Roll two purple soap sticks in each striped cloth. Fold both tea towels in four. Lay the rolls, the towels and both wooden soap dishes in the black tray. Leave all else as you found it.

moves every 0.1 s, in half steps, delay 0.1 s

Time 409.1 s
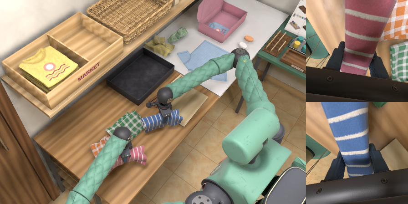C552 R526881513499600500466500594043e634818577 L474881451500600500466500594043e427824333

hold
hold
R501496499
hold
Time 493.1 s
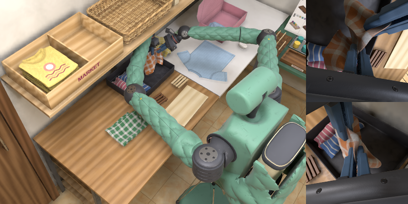C552 R517867638424561478472500596004e683822624 L509867631514599490579483441004e488826510

R497494500501464499500 L501496496506500506500
R496494499501466496500 L500496497506500508500e510490510
R497494500504466496500 L500496497506500508500
R499496501504466496500 L501496496507500507500
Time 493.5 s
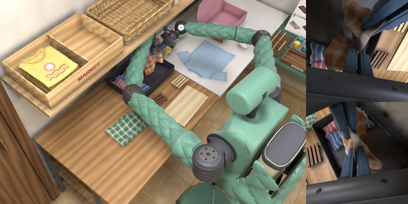C552 R517867638432562461450500586004e676824625 L509867631509599493579489440004e486825509

R497496503504466496500e434510508 L501498496506500506500
R496496501503466494500 L500496497507500507500
R497494503504466496500 L500496497506500508500
R497494503504468496500 L501496496506500508500
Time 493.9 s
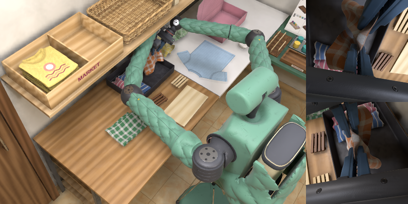C552 R516867639445565448431499572004e667825627 L509867631504600497580496440004e484824507

R499494501503480497500
R500496497501490499500
hold
R500496497
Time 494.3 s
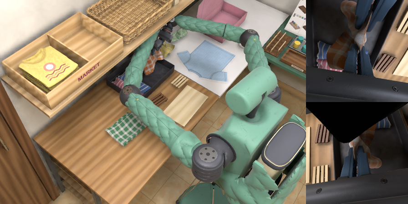C552 R516867640455567441420500560004e660826627 L509867631500600500580500440004e483824506

hold
hold
hold
hold
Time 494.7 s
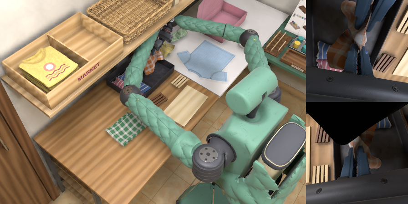C552 R516867640455567441420500560004e660826627 L509867631500600500580500440004e483824506

hold
hold
L500496497500500500496
hold
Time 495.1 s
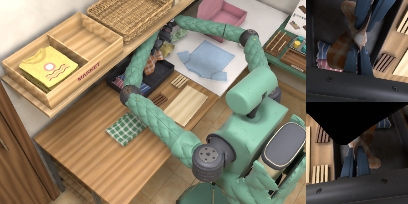C552 R516867640455567441420500560004e660826627 L509867631500600500580500440004e483824506

hold
L501496496501500501509
hold
L498496493
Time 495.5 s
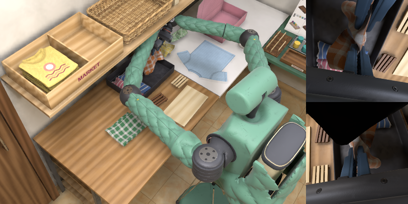C552 R516867640455567441420500560004e660826627 L509867631500600500580500440004e483824506

L494496489500500500509
L491496486
L491498486
L493498487
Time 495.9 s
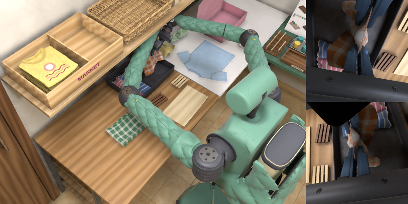C552 R516867640455567441420500560004e660826627 L508867629499600500580500440004e481824505

L493498487
L493496487
L493496485
L493496485
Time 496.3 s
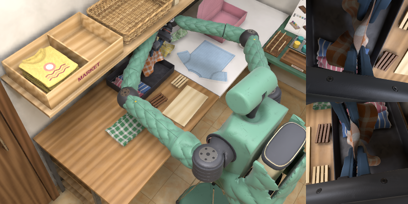C552 R516867640455567441420500560004e659826627 L506867628500600500580500440004e480825504

L491498486
L490498485
L490498485
L490496485
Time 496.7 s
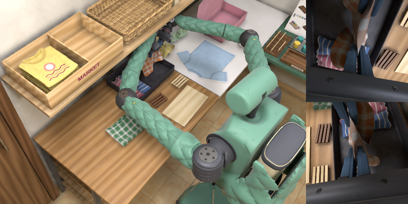C552 R515867640455567441420500560004e659826627 L505867626500600500580500440004e478825502

L491496486
L494496489
hold
hold
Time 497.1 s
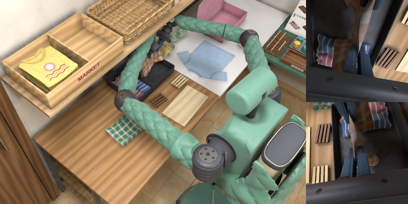C552 R515867639455567441420500560004e659826627 L504868624500600500580500440004e476826500

hold
hold
hold
hold
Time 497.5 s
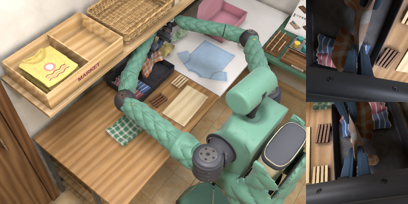C552 R515867640455567441420500560004e659826627 L504868624500600500580500440004e476826500

hold
hold
hold
hold
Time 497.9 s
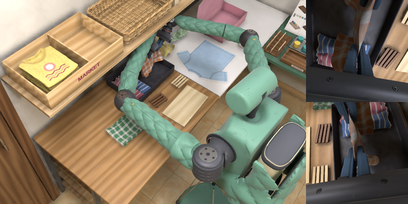C552 R515867639455567441420500560004e659826627 L504868624500600500580500440004e476826500

hold
hold
hold
hold
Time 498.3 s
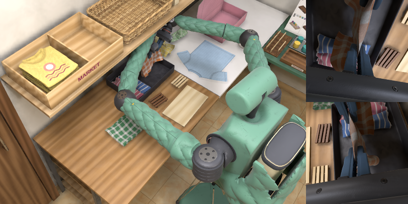C552 R515867639455567441420500560004e659826627 L504868624500600500580500440004e476826500

hold
hold
hold
hold
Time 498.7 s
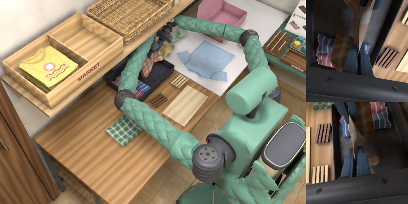C552 R515867639455567441420500560004e659826627 L504868624500600500580500440004e476826500

hold
hold
hold
hold
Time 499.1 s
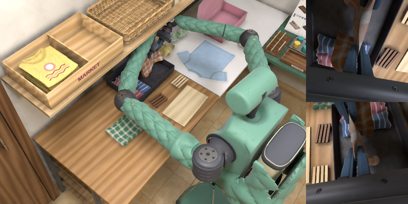C552 R515867639455567441420500560004e659826627 L504868624500600500580500440004e476826500

hold
hold
hold
hold
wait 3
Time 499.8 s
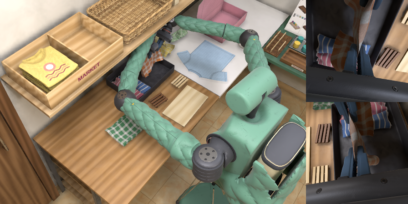C552 R515867639455567441420500560004e659826627 L504868624500600500580500440004e476826500

hold
hold
hold
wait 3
L498496493
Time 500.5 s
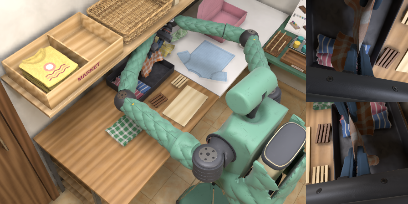C552 R515867639455567441420500560004e659826627 L504868624500600500580500440004e476826500

L496496490
L493496487
L490496485
L490496485
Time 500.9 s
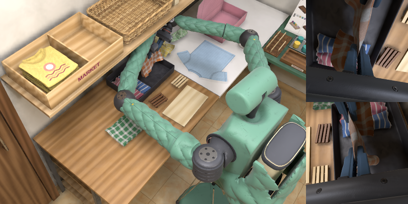C552 R515867640455567441420500560004e659826627 L503868623500600500580500440004e475826499

L490498485
L491498486
L491496486
L491496486
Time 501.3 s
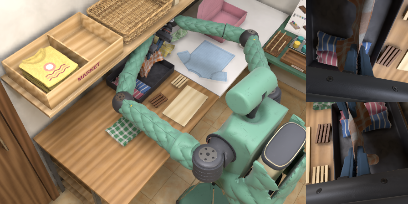C552 R515867639455567441420500560004e659826627 L502868621500600500580500440004e473827497

L491496486
L491496483
L491496483
L490498485
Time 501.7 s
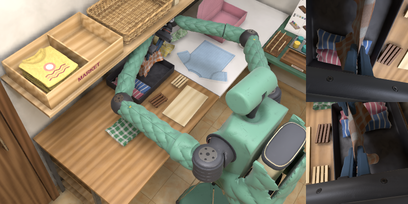C552 R515867639455567441420500560004e659826627 L500868619500600500580500440004e472827496

L491498486
L490498485
L490496485
L488498483
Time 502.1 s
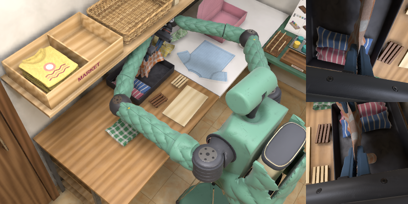C552 R515867639455567441420500560004e659826627 L499868617500600501580500440004e470828494

L488498483
L488498483e503498503
L488498483e503498503
L488498483e503500503
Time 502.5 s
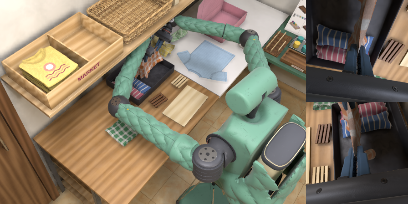C552 R515867639455567441420500560004e659826627 L497868615500600501580500439004e469828492

L490498482
L490496485
hold
hold
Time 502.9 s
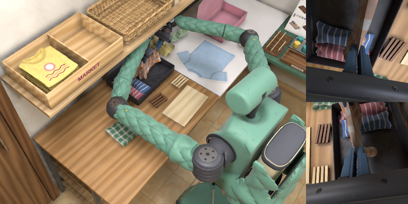C552 R515867639455567441420500560004e659826627 L496868613500600501580500439004e467828490

hold
hold
hold
hold
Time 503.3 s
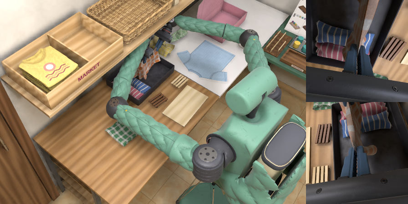C552 R515867639455567441420500560004e659826627 L496868613500600501580500439004e467828490

hold
hold
hold
hold
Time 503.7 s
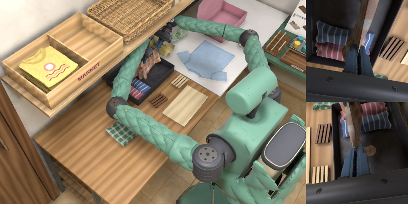C552 R515867639455567441420500560004e659826627 L496868613500600501580500439004e467828490

hold
hold
hold
hold
